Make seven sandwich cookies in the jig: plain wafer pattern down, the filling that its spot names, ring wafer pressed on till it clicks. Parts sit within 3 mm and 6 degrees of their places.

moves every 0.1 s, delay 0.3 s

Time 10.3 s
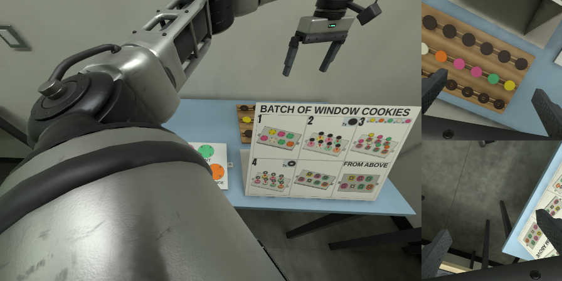C551 R577526235500600500446500584110e603504176 L571554362503600494403502475110e501512346 E557550

L482543521501464502500e488519506
L482539518501467502500
L482535516501470502500
L482530514501474502500
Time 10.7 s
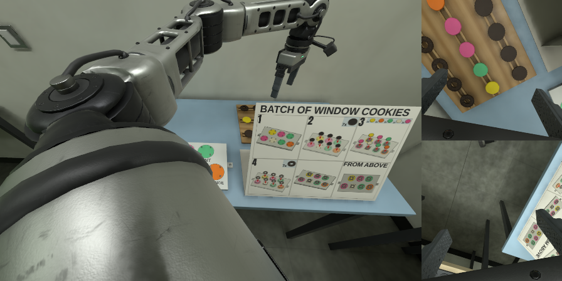C551 R577526235500600500446500584110e603504176 L565575373503600496435499424110e496522350 E557550

L485525512501478501500
L487520509502483501500
L490514506501488501500
L494509504501492500500
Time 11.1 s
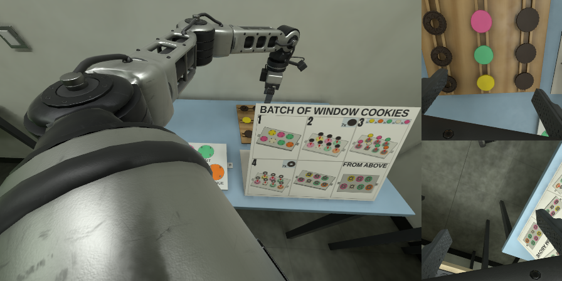C551 R577527235500600500446500584110e603504176 L557591381501600498476498403110e491529351 E557550

L497504502
hold
hold
L501501500500500500460
